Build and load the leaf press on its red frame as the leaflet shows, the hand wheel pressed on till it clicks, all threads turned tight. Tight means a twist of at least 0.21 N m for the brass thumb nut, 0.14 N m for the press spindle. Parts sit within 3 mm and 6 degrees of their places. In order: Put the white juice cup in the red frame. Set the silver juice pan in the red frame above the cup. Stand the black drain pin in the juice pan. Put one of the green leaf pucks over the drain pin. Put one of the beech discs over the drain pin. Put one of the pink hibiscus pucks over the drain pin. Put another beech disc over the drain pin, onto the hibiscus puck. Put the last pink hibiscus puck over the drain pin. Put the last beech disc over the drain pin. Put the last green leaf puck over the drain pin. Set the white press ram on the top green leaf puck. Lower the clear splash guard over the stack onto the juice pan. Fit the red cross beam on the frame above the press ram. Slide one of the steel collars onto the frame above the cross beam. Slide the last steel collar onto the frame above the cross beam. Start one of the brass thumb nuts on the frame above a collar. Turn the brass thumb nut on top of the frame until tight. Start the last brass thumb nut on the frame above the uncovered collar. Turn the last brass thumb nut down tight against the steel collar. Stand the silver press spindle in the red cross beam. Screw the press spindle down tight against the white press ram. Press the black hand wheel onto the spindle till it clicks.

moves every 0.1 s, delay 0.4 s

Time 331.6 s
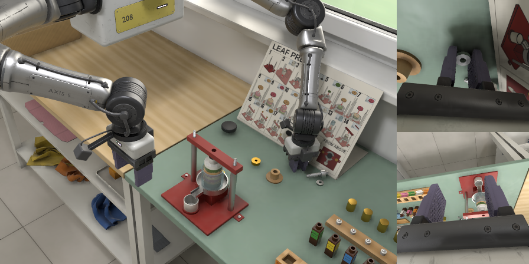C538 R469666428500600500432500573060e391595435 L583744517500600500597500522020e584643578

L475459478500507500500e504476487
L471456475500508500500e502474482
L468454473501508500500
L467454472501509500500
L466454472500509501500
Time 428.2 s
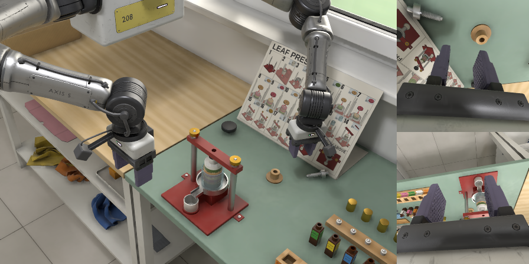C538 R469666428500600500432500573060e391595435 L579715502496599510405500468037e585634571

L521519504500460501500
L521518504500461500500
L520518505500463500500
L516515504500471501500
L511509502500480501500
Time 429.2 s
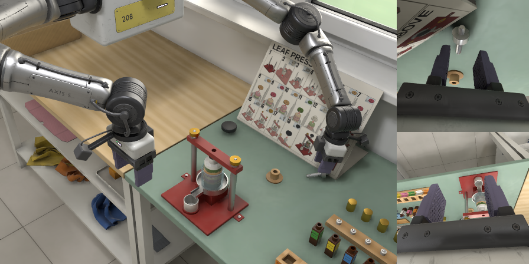C538 R469666428500600500432500573060e391595435 L598732506486599499502500400037e580647574

L498506502500499500500
L497511502500498500500
L498516503
L498518502
L499517501
L500512500
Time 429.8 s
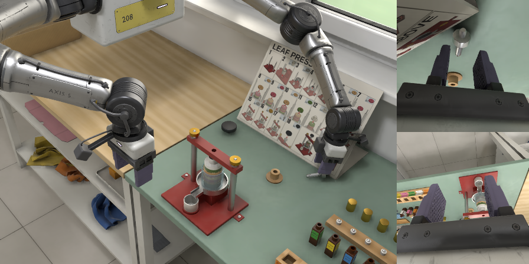C538 R469666428500600500432500573060e391595435 L598734506486599499503500400037e580647573

L500507500
hold
hold
hold
L500501500500500500467
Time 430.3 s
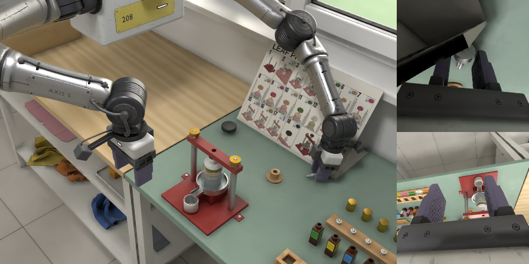C538 R469666428500600500432500573060e391595435 L598742507486599499505500400033e577652571

hold
hold
hold
hold
hold
L499496500500501499500
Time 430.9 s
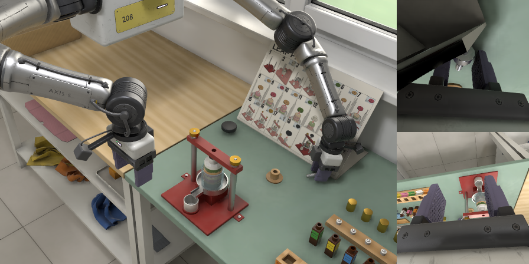C538 R469666428500600500432500573060e391595435 L598742507486599499505500400032e576653571

L495489500501504497500
L488478497500509493500
L478467494499516488500
L469460492498523484500e518466509
L462457490497527482500e515464504
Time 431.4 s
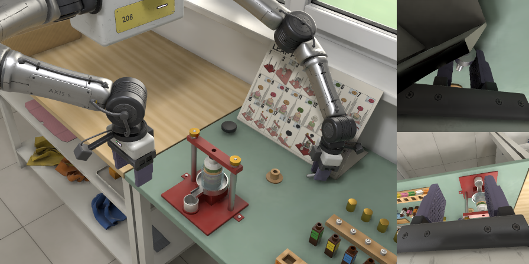C538 R469666428500600500432500573060e391595435 L597742507487599499504500400026e577652571

L459455489495529481500
L458455488492530481500
L457455487490530481500
L455455486488530482500e504478496
L454455485485531484500e503481497
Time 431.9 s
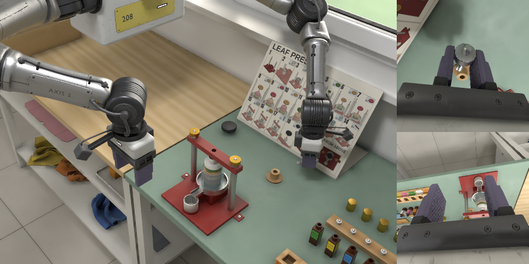C538 R469666428500600500432500573060e391595435 L585725504510599497472500404026e585638576

L454457485483531486500e501485496
L453462485482531488500
L450468484480532490500
L449477484478532492500e499509501
L448486486477532494500e497517501
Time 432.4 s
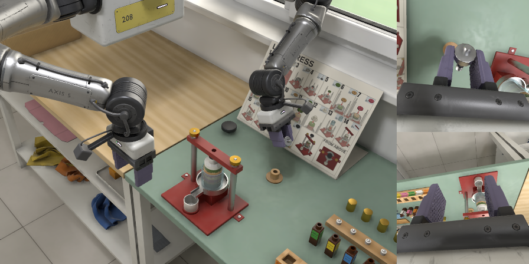C538 R469666428500600500432500573060e391595435 L561701497532588464425500434026e588626575

L447495487477532497500e495528504
L448503488477532500500e492537507
L455508490480528502500e491539509
L466509493485521503500e490534507
L480507496491512502500
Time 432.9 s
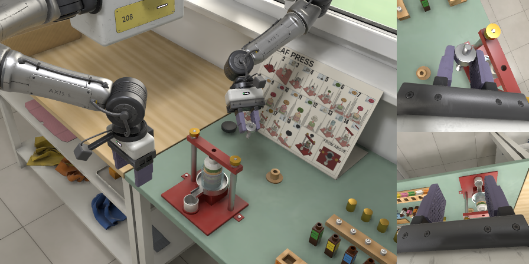C538 R469666428500600500432500573060e391595435 L535685489512561421401500486026e588627575

L493504498
hold
hold
hold
hold
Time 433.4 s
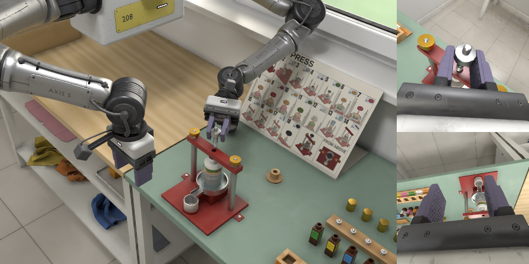C538 R469666428500600500432500573060e391595435 L514688485473533409404501528026e584643578

L500503500500501501500
L500505500500502501500
L500507500500502501500
L501508499
L501508499500501501500
L500506500
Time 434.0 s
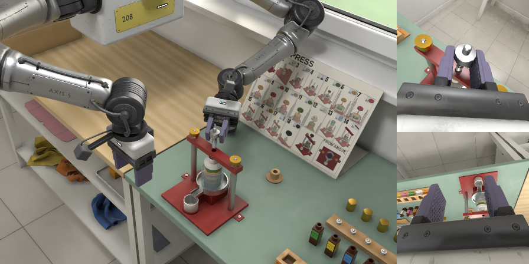C538 R469666428500600500432500573060e391595435 L514689485472533410404500529026e583644578

hold
hold
L500500500500500500500
hold
hold
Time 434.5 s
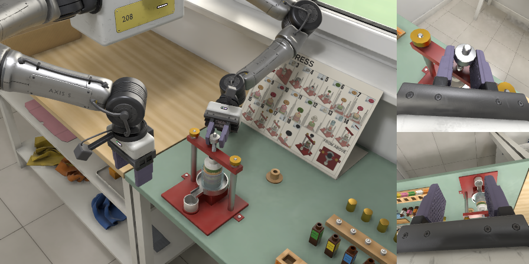C538 R469666428500600500432500573060e391595435 L514692485469532410405499532026e582648580

hold
L500500500500500500512
hold
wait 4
L500500500502499500500
L500500500509495498500
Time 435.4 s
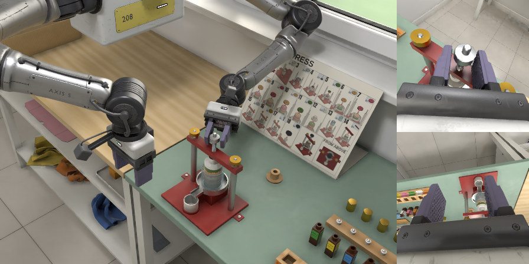C538 R469666428500600500432500573060e391595435 L514692485469532410405499532037e582648580

L500500501515492496500
L500499501521489495500
L501499502526487496500e494449453
L500498501529486496500
L500497501530485497500
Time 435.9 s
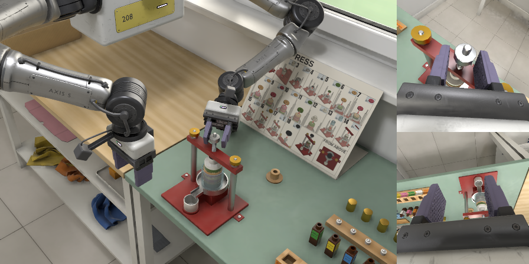C538 R469666428500600500432500573060e391595435 L514692485474540412404498527038e583644577

L500498500531485499500
L500498500531484500500
L500498499530484502500
L499498500528482504500
L499499500527480506500e481489480
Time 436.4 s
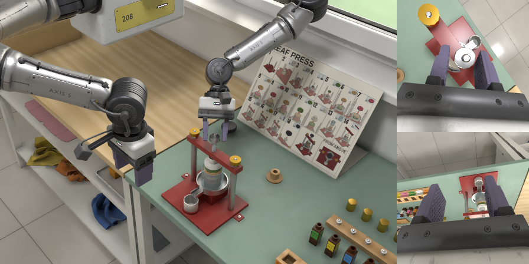C538 R469666428500600500432500573060e391595435 L514691486497578438400498502038e579620554

L499499500523477507500
L499499500517470507500
L500500501511462506500e497507497
L499500500505454504500
L500500500501450501500
